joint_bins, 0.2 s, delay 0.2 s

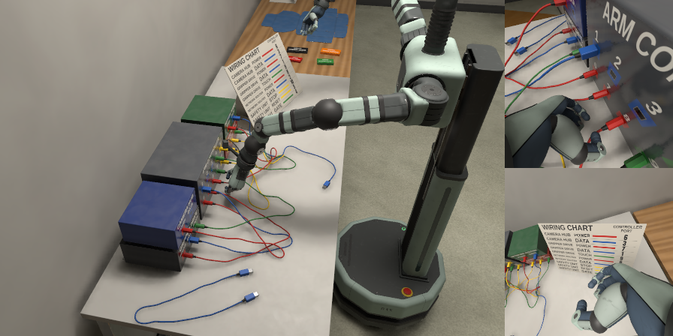R joints 154 62 38 91 63 -43 2, 481 -318 1156, -10 84 -53, 65 -35 -68, 14, tips 14 20 91, 14 58 91, 6 36 62, -8 34 55. L joints 95 26 46 57 43 -1 63, 671 308 852, 56 -40 -73, 8 -84 53, 14, tips 14 -21 91, 14 -58 91, 5 -37 62, -8 -34 56. Torso joints 761. Base. Camera 325 1371 1867, 18 -74 -65, -97 -22 -1

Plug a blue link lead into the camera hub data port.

127 129 128 129 127 129 128 46 128 128 128 128 128 128 128 128 128 128 128 128 135 147 132 165 135 148 135 43 128 128 128 128 128 128 128 128 128 128 128 128 130 128 128 128
